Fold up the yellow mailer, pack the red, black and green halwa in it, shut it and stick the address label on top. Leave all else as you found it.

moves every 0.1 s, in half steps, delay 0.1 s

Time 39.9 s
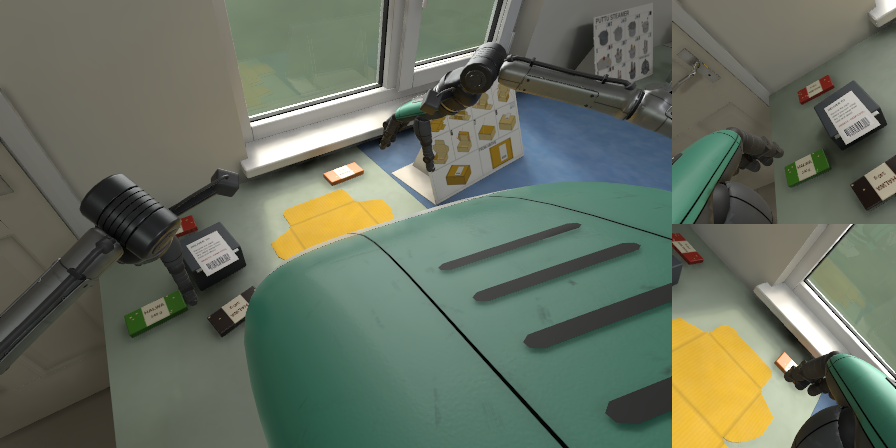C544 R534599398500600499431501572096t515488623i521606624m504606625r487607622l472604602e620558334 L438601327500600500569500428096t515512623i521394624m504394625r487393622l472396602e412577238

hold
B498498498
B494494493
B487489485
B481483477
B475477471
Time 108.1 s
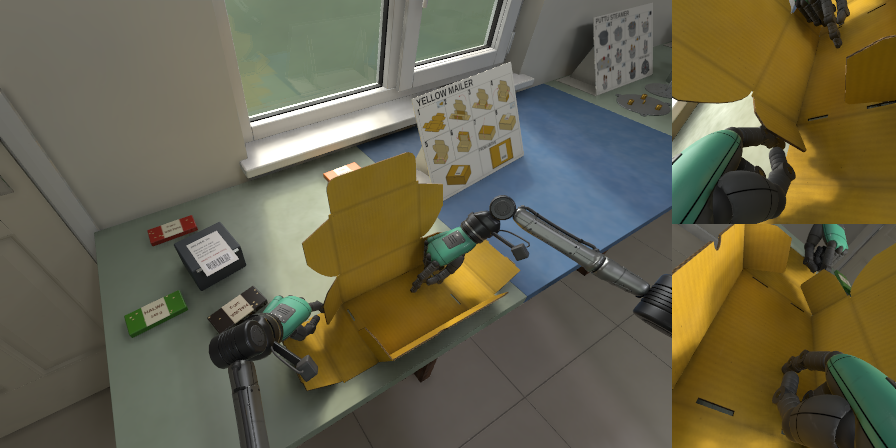C544 R555666369489599497405488471000t533578594i528609621m505540564r490538559l478538555e645633329 L485660333506599513456514412000t533422594i528390621m505460564r490462559l478462554e492635229

L576494527i501500500
L564506543499498498500
L546518554i502499499
L529526554i502498499
L513520540
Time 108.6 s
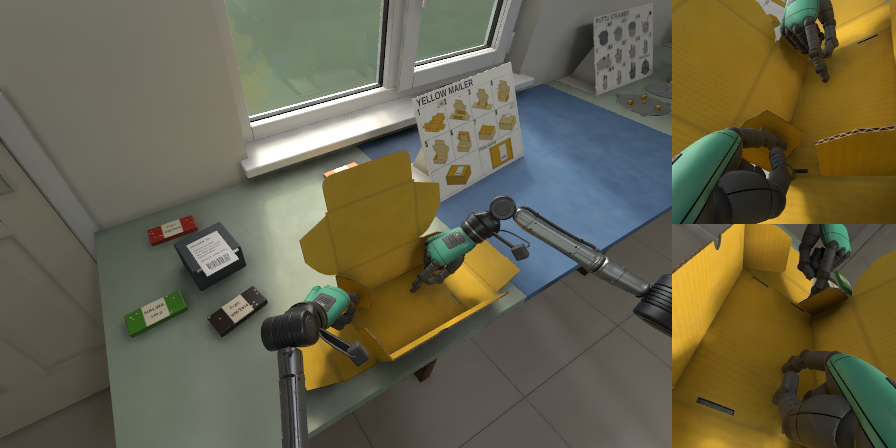C544 R555666369489599497405489471000t533578594i529610621m505540564r490538559l478538555e645633329 L501660341506599513456514411000t533422594i529392622m505460564r490462559l478462554e497638236

L503510520i500497499
Ri497481505
L496500499
L487490475
L472480450
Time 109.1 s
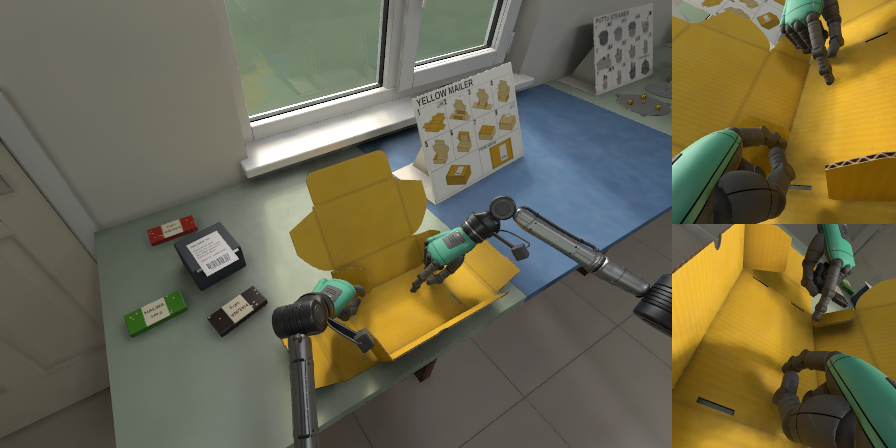C544 R555666369489599497405488471000t533578594i529610621m505540564r490538559l478538555e645633329 L502661344506599513456514411000t533422594i530389621m505460564r490462559l478462554e497638236

L453482442i499500500
R504522499 L443486449498502501500
R502486501504500484500 L454466454492512502500i499501500
R502444501506500484500i498481505 L475438461489522505500
R502408501506500486500i499485504 L499418480486528508500
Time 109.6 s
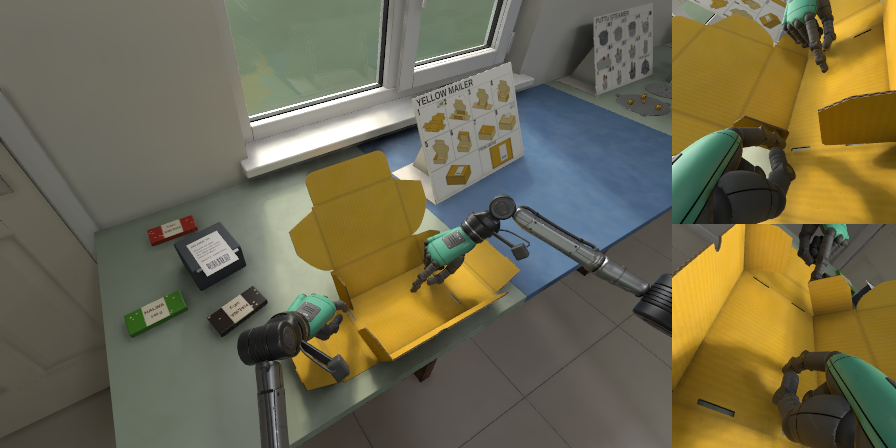C544 R555664369493600497405492471000t533578594i526598625m505540564r490538559l478538555e645631331 L491654330506599510452512413000t533422594i529390621m505460564r490462559l478462554e490633228

R501390498504500491500i501505500 L521416500484528511500
R507398494502500493500i502513497 L544432525484526511500
R519416493501502496500i502514496 L564456543486522510500
R544442486500504500500 L580480557490518509500
R567466480497504505500i501507497 L590494562492516508500
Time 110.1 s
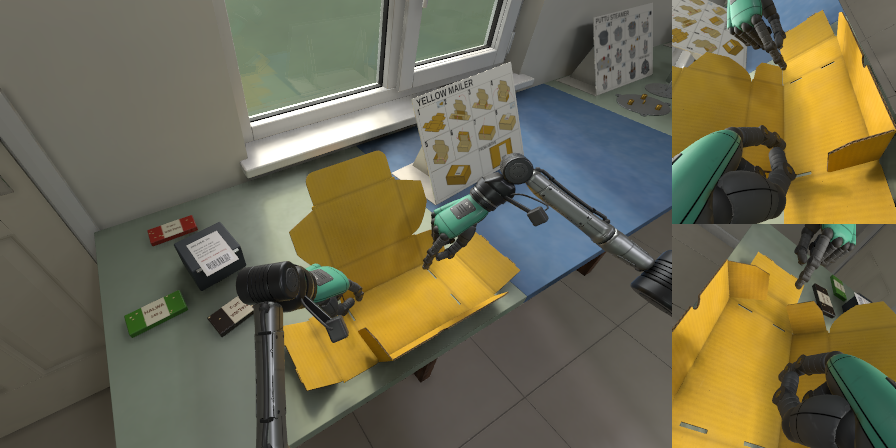C544 R558639368499600500404499471000t533578594i528604623m505540564r490538559l478538555e646623335 L500638334497600497433496426000t533422594i528390621m505460564r490462559l478462554e490624247

R588488472496506507500 L594502561492518508500
R599500469496506507500 L591508558491518507500
R605506467498506507500 L573526548493514506500
R603508468496506509500 L554548537497510505500
R601512466496506509500 L530574519
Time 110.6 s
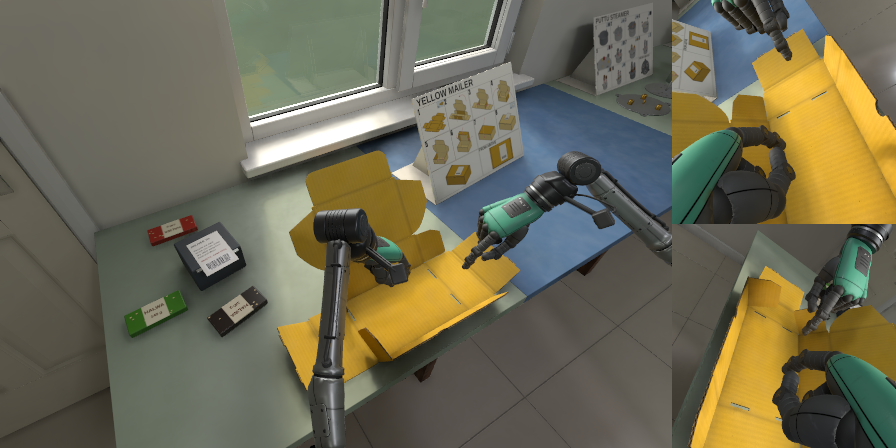C544 R582637361492600499403492477000t533578594i529610621m505540564r490538559l478538555e673627326 L522641348490599491424486437000t533422594i528390621m505460564r490462559l478462554e500621263

R595520468496506507500 L512590507
R583536471497504505500 L502586499
R570548477 L500574500
R542538486e541492462 L500560500
R515516496 L500548500
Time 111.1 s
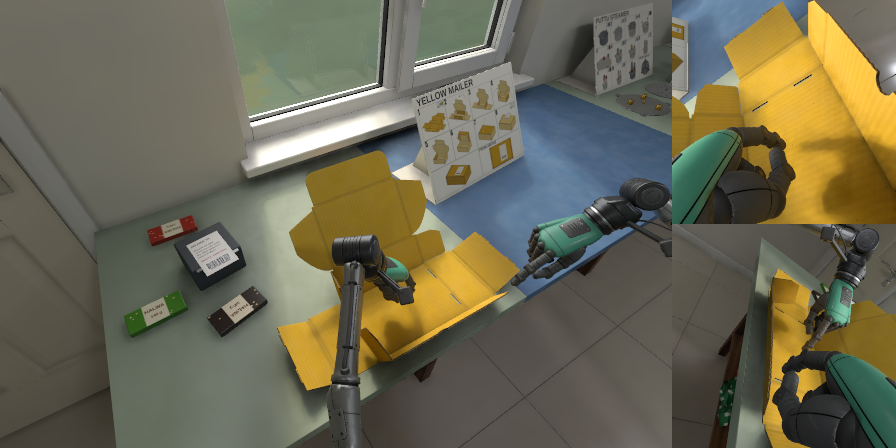C544 R603645354486599498403486481000t533578594i529610621m505540564r490538559l478538555e693625311 L524661350489599491423486438000t533422594i528390621m505460564r490462559l478462554e503629261

L498532499
Li499501501
R499504504 L499528498
hold
hold
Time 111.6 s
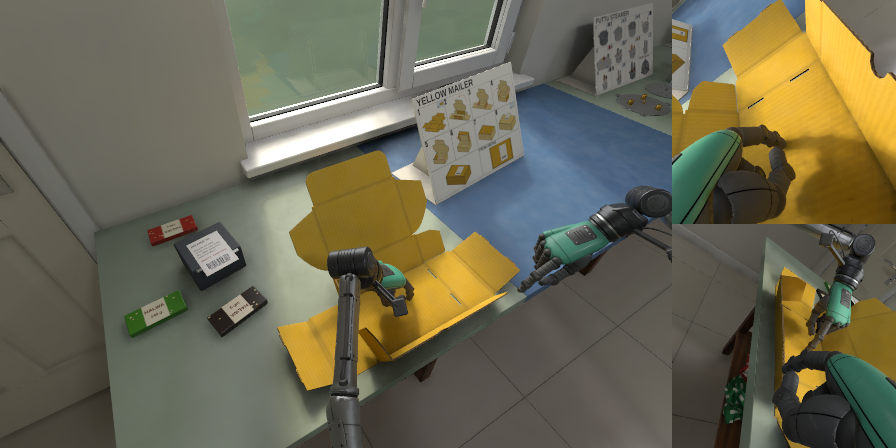C544 R604645353487599498403486481000t533578594i529610621m505540564r490538559l478538555e693625311 L524663350493600495422491438000t533422594i529390621m505460564r490462559l478462554e503630259

hold
R500502506
R498502507
hold
hold
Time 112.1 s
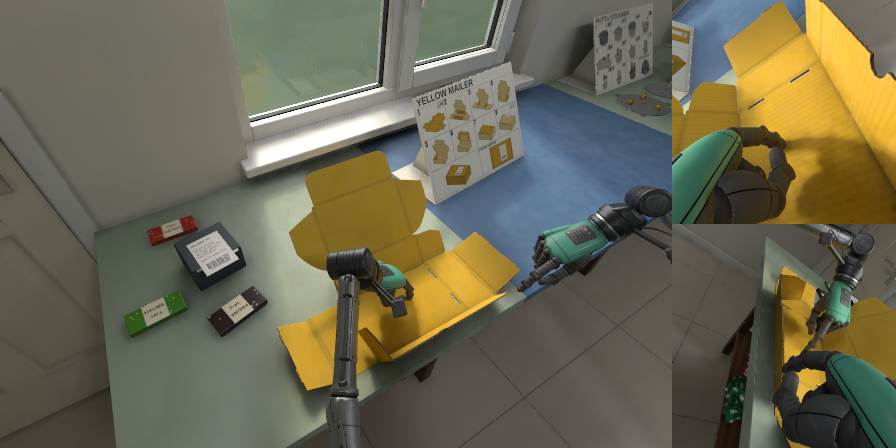C544 R604645354487599498403487481000t533578594i529610621m505540564r490538559l478538555e693625311 L524663350494600495422492438000t533422594i529390621m505460564r490462559l478462554e503630259

hold
R495536505
R488572508
R473584514498494501500 Li499502501
R460572528500488500500
R457544553500482500500
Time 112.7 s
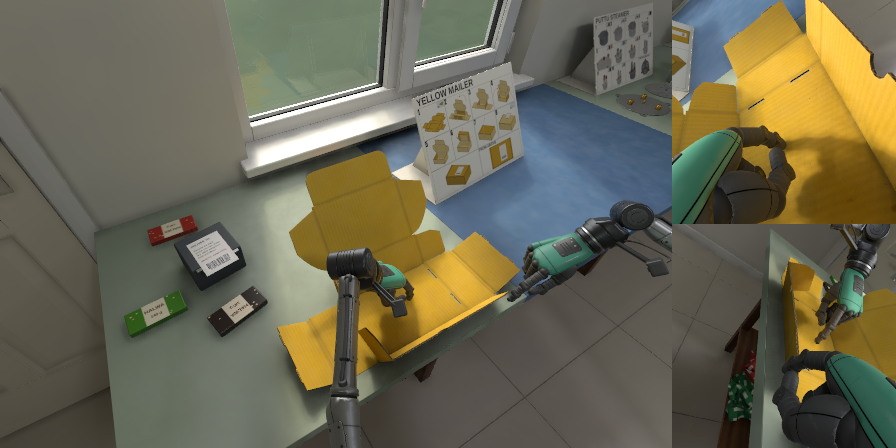C544 R600658355487599497403486478000t533578594i529610621m505540564r490538559l478538555e687631312 L524663350494600495422492438000t533422594i529390621m505460564r490462559l478462554e503630259

R456516574500480500500i500499501
R443496574500478500500
R428488555500476500500i500500501
R419486529502476499500i499501500 Li498501501
R416490504502478499500
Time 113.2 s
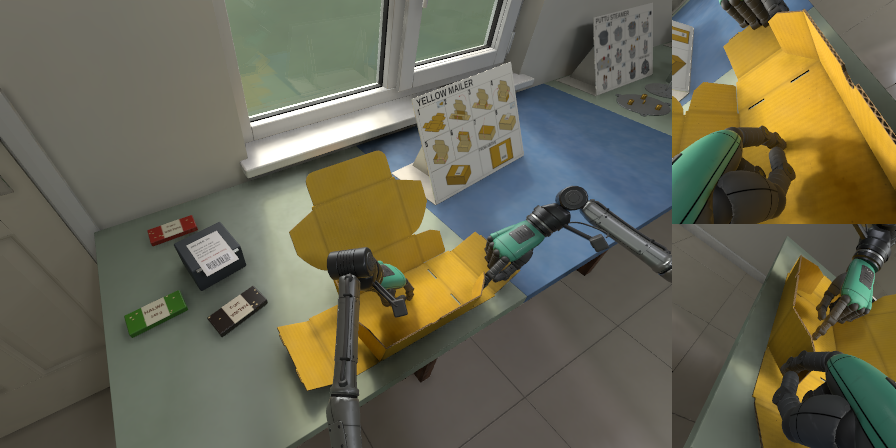C544 R585660370487599494410486459000t533578594i530608622m505540564r490538559l478538555e663632327 L524663350494600495422492438000t533422594i529390621m505460564r490462559l478462554e503630259

R426500481500484500500
R438508463500490500500
R458514453500494500500
R475516455i500503499
R490512472i500503498
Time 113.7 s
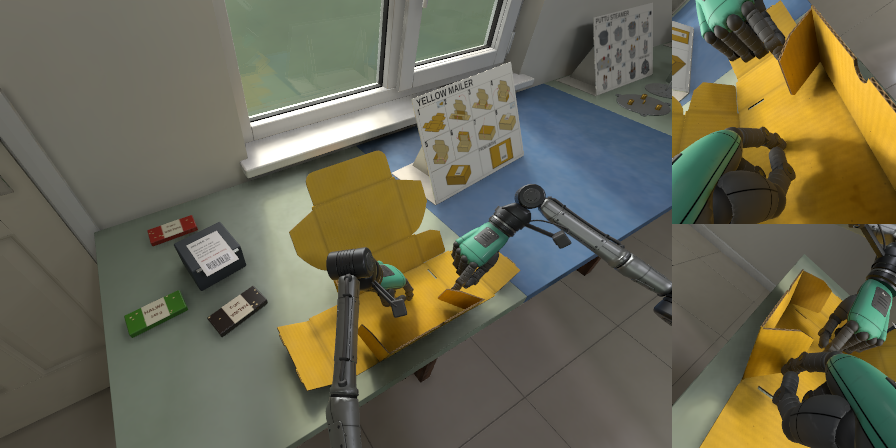C544 R569661361489599493415487449000t533578594i528608622m505540564r490538559l478538555e655634327 L524663350494600495422492438000t533422594i529390622m505460564r490462559l478462554e503630259

R497508488i500503498
hold
R502502508500502500500i501502499
R516494529500512500500i501501500 Li499501500
R534486549500522500500
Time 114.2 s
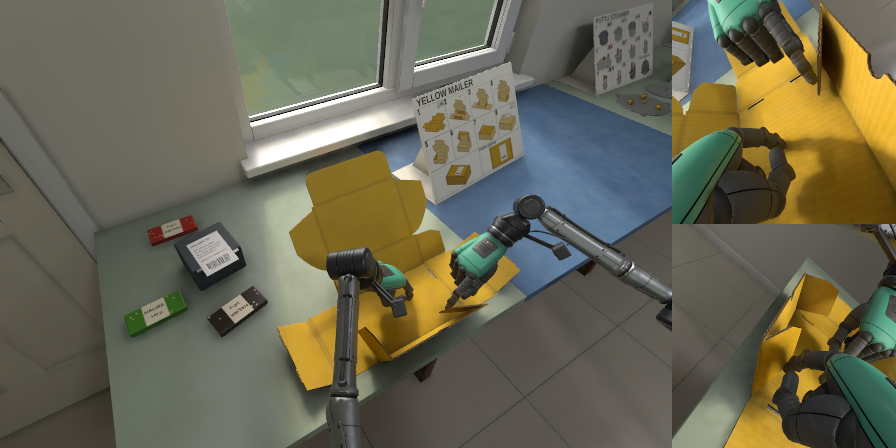C544 R569662359488599493415487450000t533578594i528612620m505540564r490538559l478538555e656635326 L524663350494600495422492438000t533422594i529390622m505460564r490462559l478462554e503630259

R557488551498530501500i501500500
R570494545498532501500i501499501
R562498560500530500500i500498501
R546498583500528500500
R533498597500526500500
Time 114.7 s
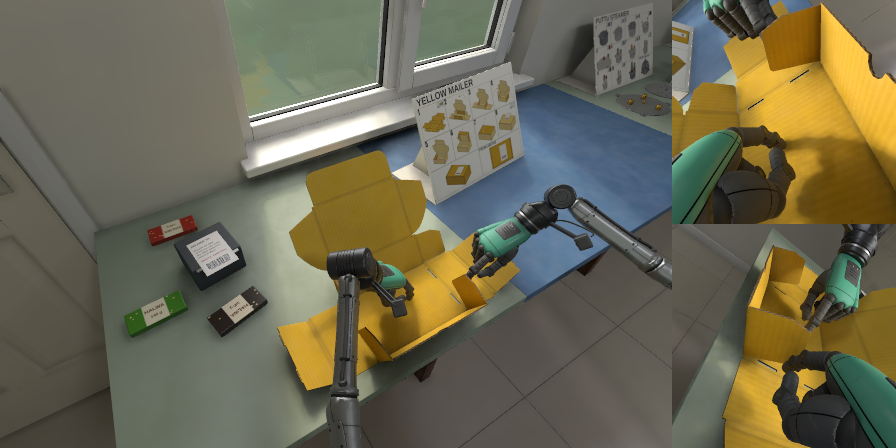C544 R583659373486599496405486474000t533578594i529611621m505540564r490538559l478538555e666632325 L524663350493600495422492438000t533422594i529390621m505460564r490462559l478462554e503630259

R525498599500526500500 L500526500
R510502597502526499500 Li499502501
R491508596502524499500
R472514587502524499500
R458516572502524499500
